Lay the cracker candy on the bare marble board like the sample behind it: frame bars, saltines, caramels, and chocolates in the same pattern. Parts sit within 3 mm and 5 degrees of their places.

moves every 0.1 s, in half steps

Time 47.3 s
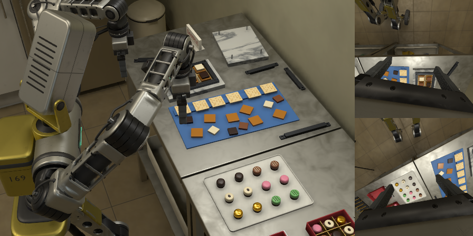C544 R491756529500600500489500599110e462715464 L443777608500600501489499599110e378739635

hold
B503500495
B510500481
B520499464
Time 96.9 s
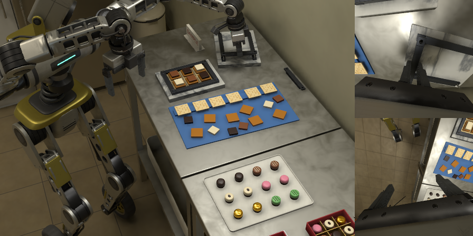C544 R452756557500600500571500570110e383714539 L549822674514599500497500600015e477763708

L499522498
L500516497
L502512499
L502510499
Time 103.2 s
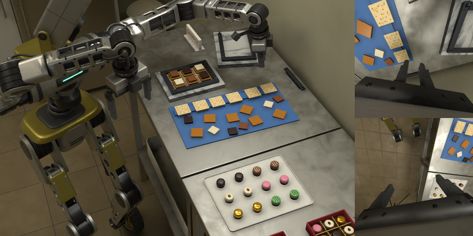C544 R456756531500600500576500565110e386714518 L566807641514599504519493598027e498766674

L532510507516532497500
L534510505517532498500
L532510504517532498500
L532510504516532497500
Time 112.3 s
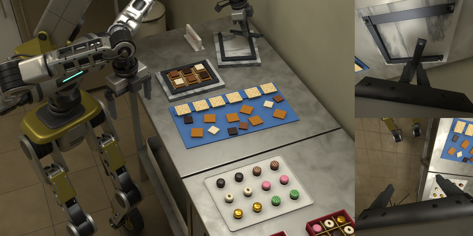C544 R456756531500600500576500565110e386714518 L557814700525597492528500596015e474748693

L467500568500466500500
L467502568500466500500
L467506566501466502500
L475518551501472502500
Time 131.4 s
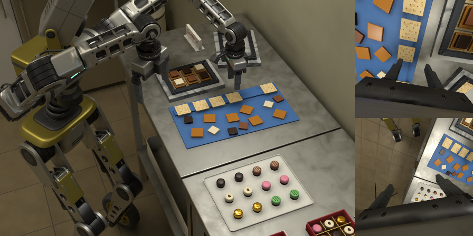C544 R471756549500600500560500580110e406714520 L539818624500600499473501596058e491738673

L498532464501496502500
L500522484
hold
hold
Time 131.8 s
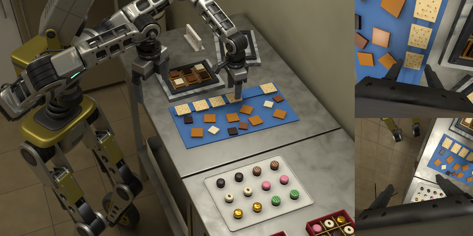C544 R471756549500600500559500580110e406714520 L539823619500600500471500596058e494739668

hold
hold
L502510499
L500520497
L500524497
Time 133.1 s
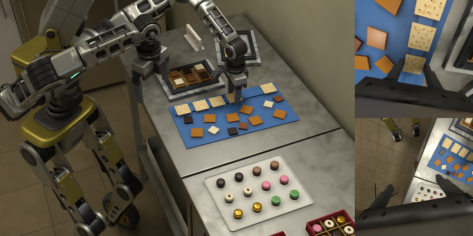C544 R471756549500600500560500580110e406714520 L539828619500600500471500596054e495741666

hold
L500500500500500500496
hold
hold
L500490500
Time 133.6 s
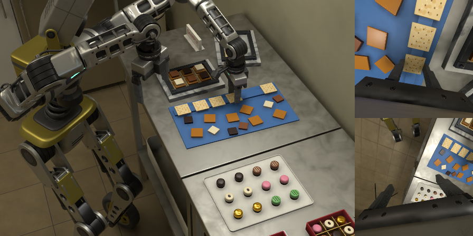C544 R471756549500600500559500580110e406714520 L539828619500600500471500596049e495741666

L500476503
L501458507
L504448520500502500500
L511460549500506500500
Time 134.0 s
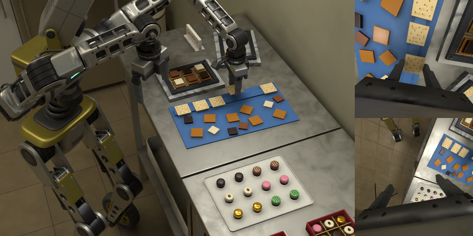C544 R471756549500600500559500580110e406714520 L540819622500600500473500596049e493738670

L517480575500508500500
L520492591500510500500
L520498594503510500500
L521500595503510500500
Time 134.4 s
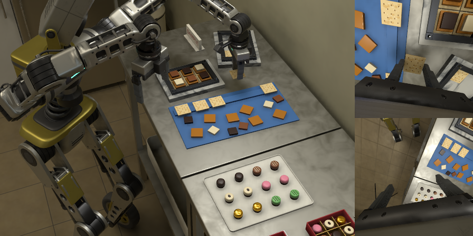C544 R471756549500600500559500580110e406714520 L544817642500600500480500598049e488743682

L523500594500510500500
L523502594500510500500
L520502594502512499500
L520500594502512499500
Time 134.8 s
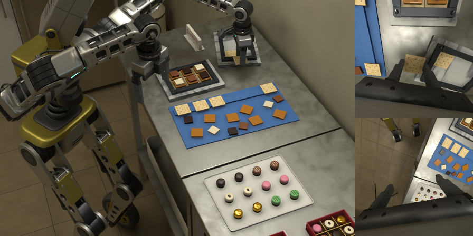C544 R471756549500600500559500580110e406714520 L549817663500600499488501599049e484750691

L521500595502510499500
L522502592503510500500
L519504586501510502500
L516512568500508500500
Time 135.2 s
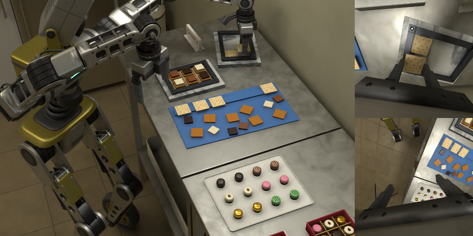C544 R471756549500600500560500580110e406714520 L553818683499600499496500600049e482755693

L512524545
L507530520502502499500
L502530506
L500526500
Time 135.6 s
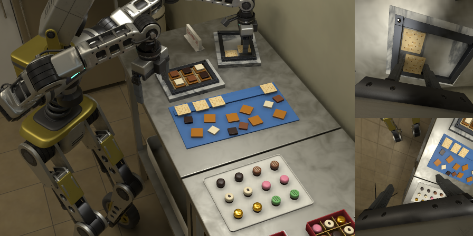C544 R471756549500600500560500580110e406714520 L554823687500600500497500600049e483756692

L499520498
L500510500
L500506500
hold
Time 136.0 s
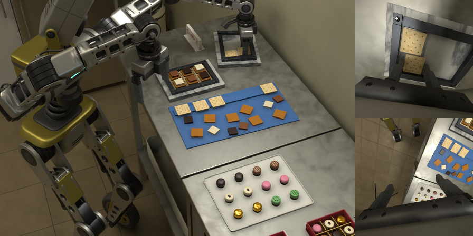C544 R471756549500600500559500580110e406714520 L554826687500600500497500600049e484757692

hold
hold
L500500500500500500510
L500500500500500500509
hold
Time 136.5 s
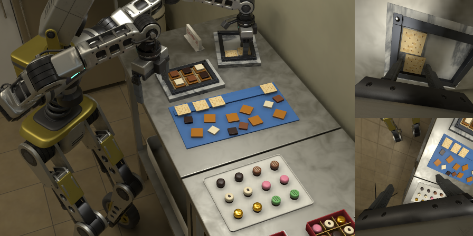C544 R471756549500600500559500580110e406714520 L554826687500600500497500600058e484757692

hold
L500498500492500499500
L500494500477500498500
L500492500472500498500
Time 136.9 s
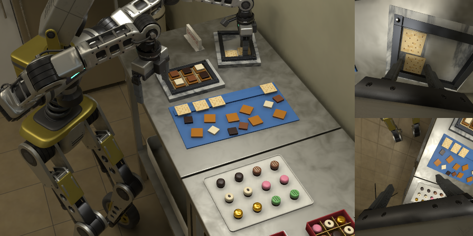C544 R471756549500600500559500580110e406714520 L554826687500600492497508600058e483758693

L502492499476500500500
L500494494484500500500
L502498487492500499500
L501500483497500500500
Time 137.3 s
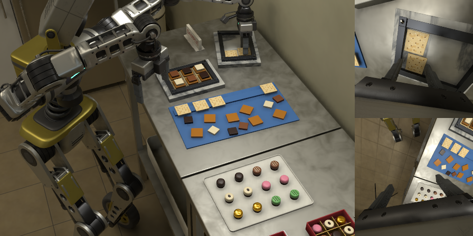C544 R471756549500600500560500580110e406714520 L554825685501598479497521598058e483759694

L501500483
L500500487
L501500492
L500500494
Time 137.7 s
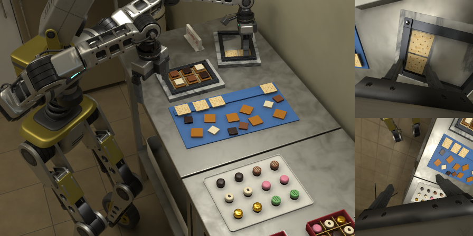C544 R471756549500600500560500580110e406714520 L555825682501598479497521598058e483759694

hold
hold
hold
L500488503
L497476503
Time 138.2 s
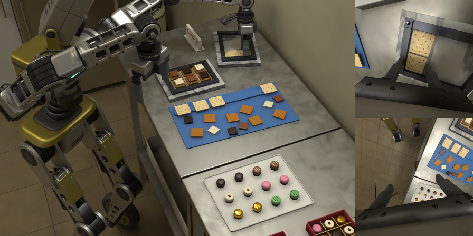C544 R471756549500600500560500580110e406714520 L555824682501598479497521598058e483759694

L491466487503498500500
L481462463504496502500
L471476435504494502500
L462492416507490502500
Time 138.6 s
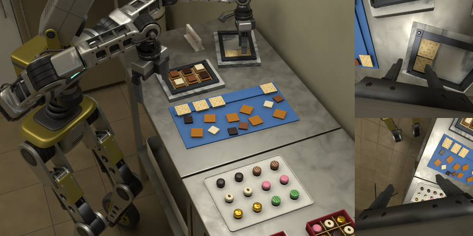C544 R471756549500600500560500580110e406714520 L551817675501598482494518598058e479763698

L459500409508490501500
L457500407508490501500
L457500407507490502500
L457502407507490502500
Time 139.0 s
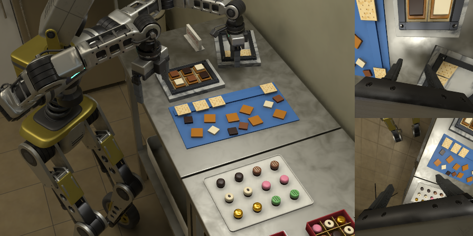C544 R471756549500600500560500580110e406714520 L541817654502599489487512598058e479765698

L457502407507490502500e520430475
L457502407505488503500
L457502405505488503500
L457502405505490503500
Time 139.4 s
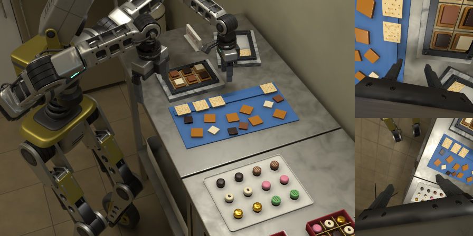C544 R471756549500600500560500580110e406714520 L532817634502600495478506597058e484749690

L457504407505490503500
L461510415505490503500
L472522437504494502500
L483532462501496502500
